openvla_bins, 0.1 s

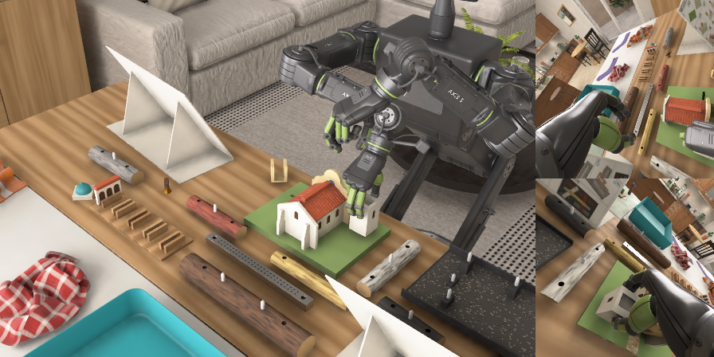R 234 68 1529, 3 80 60, -68 46 -57, 44, tips 15 15 124, 24 74 125, 7 74 125, -10 42 56, -22 42 51. L 166 -70 1302, 0 82 58, 100 -3 4, 28, tips 15 -25 124, 24 -68 125, 7 -69 125, -10 -40 66, -21 -39 60. Base. Camera 1789, 0 -82 -57

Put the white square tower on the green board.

128 130 130 128 128 128 79 128 128 128 128 128 128 128 128 128 128 128 128 128 128 128 128 128 128 128 128 128 75 128 128 128 128 128 128 128 128 128 128 128 128 128 128 128 128 128 128
